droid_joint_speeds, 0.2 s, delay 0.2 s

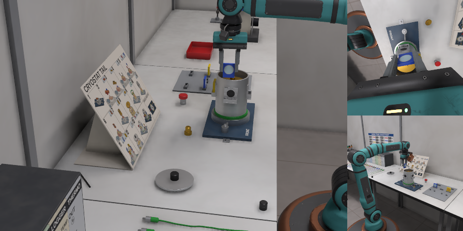R joints 24 -12 102 2 91 82, 487 -183 226, 0 4 -100, 96 -29 -2, 39. Camera 953 1374 827, -16 -89 -44, -99 17 1

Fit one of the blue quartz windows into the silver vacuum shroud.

[0.00, 0.00, 0.18, -0.01, -0.17, 0.02, 0.73]
